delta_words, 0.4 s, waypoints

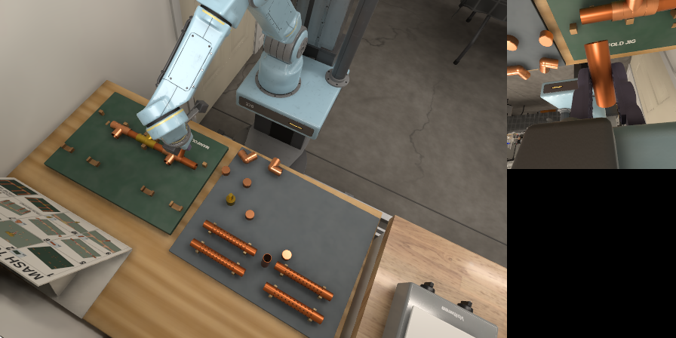R -129 727 455, 10 96 25, -91 -1 41, 20. Base. Camera 883, 6 88 47, 100 -7 0

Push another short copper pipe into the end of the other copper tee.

R left 105 away 56 tipnear 11 cw 33 tipleft 10 close 20
